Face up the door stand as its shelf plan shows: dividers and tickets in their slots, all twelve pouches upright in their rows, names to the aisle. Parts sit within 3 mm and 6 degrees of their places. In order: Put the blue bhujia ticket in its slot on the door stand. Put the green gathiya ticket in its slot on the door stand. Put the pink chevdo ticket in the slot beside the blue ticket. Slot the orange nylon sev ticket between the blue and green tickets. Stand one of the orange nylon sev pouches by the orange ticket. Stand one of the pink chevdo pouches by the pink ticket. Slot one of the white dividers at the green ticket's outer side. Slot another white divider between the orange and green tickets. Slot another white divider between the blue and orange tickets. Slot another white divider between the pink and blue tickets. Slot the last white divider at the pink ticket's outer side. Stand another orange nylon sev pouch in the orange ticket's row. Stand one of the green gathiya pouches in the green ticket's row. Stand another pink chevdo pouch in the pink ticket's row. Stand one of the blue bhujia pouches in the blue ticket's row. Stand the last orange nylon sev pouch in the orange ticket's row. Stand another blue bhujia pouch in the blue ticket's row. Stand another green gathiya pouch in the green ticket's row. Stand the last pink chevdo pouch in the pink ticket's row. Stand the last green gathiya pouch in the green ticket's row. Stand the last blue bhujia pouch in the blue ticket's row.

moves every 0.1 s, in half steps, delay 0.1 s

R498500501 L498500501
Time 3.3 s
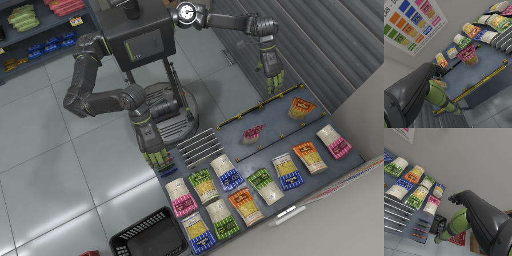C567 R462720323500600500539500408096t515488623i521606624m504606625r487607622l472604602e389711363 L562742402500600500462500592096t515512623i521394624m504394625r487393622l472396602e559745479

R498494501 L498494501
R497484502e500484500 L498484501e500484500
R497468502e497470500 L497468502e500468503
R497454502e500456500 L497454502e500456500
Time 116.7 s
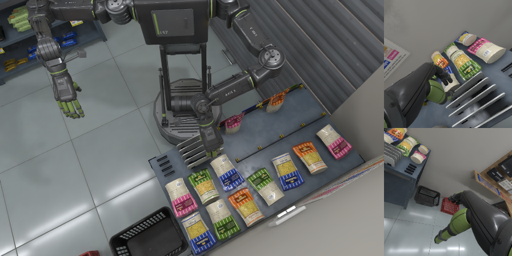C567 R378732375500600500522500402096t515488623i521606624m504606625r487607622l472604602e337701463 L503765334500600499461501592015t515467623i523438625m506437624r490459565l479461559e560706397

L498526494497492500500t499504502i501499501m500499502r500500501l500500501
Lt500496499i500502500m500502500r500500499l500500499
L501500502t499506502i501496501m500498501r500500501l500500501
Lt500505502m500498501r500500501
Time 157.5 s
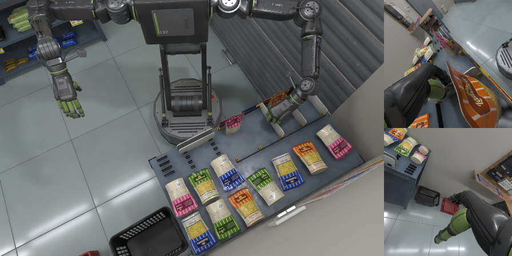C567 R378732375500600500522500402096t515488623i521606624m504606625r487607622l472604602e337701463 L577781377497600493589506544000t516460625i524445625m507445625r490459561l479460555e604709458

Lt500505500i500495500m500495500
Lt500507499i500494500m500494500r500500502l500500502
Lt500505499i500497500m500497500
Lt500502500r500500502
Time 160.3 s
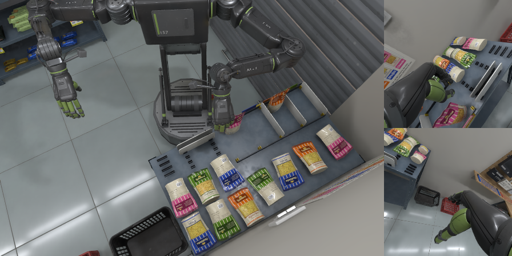C567 R378732375500600500522500402096t515488623i521606624m504606625r487607622l472604602e337702463 L511750356501600498488502599013t516467625i524439625m507439625r490460566l479461560e579712410

L421578477500456500500e389544443
L446586486500470500500e423548471
L471582493498484501500e457544491
L490570500498494501500e482536503
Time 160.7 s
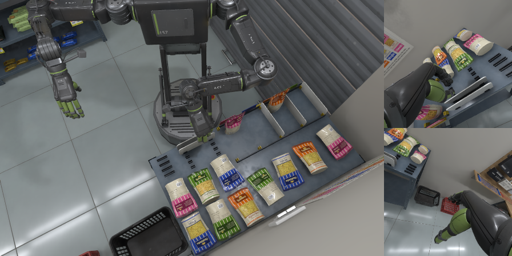C567 R377732375500600500522500402096t515488623i521606624m504606625r487607622l472604602e337702463 L494765350502600499457502590013t516467625i524439625m507439625r490460566l479461560e556720397

L498556501e495526506
L501546502
L501536502
L502522503
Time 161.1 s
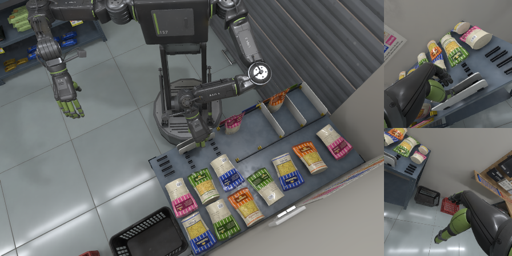C567 R378732375500600500522500402096t515488623i521606624m504606625r487607622l472604602e337701463 L492778350501600498454502589013t516467625i524439625m507439625r490460566l479461560e553726398

hold
hold
Lt499500499
hold
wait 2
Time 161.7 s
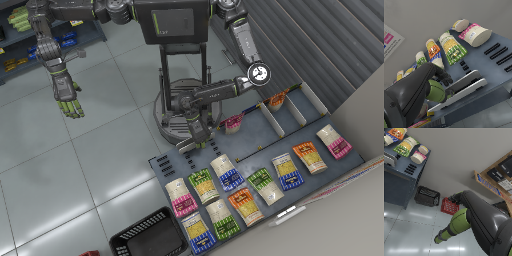C567 R378732375500600500522500402096t515488623i521606624m504606625r487607622l472604602e337701463 L492780350501600498454502589013t515467624i524439625m507439625r490460566l479461560e553728398

hold
Lt500501501
hold
L503500500
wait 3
Lt500494499i500504500m500505500
hold
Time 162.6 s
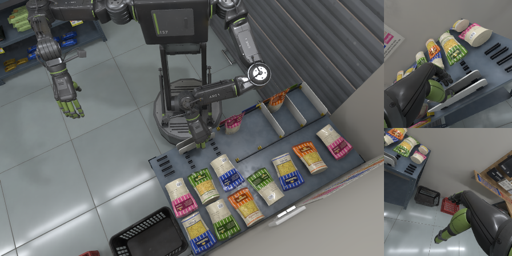C567 R378732375500600500522500402096t515488623i521606624m504606625r487607622l472604602e337701463 L492780350501600498454502589013t515468625i524439625m507439625r490460566l479461560e554728398

Lt500494500i500505500m500505500
Li500505500m500505500
Lt500497500i500505500m500505500
Lt500500499i500505500m499500500
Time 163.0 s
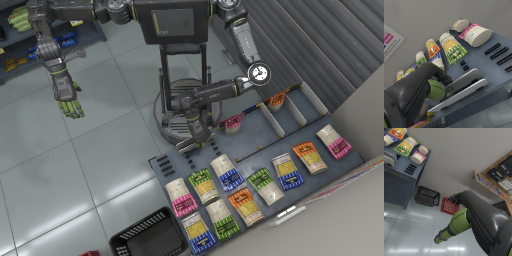C567 R378732375500600500522500402096t515488623i521606624m504606625r487607622l472604602e337701463 L492780350501600498454502589001t515462625i524445626m507446626r490460566l479461560e554728398

L502500503t501495498i499501499m499501499r500500499l500500499
Lt501494498r500500497l500500498
Lt501493499m500502499l500500497
Lt500495499i500502499r500500497
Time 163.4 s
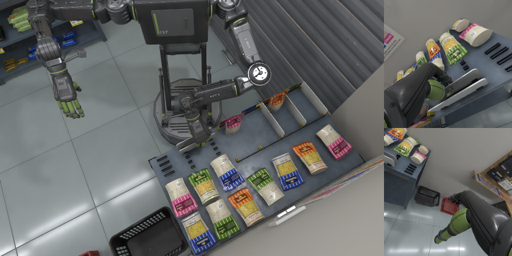C567 R378732375500600500522500402096t515488623i521606624m504606625r487607622l472604602e337701463 L492780350501600498454502589000t515461624i523446625m506446625r490460564l479461558e554728399

L501490502m500503499r500499498l500499498
L501472502
L501452502
L501438502
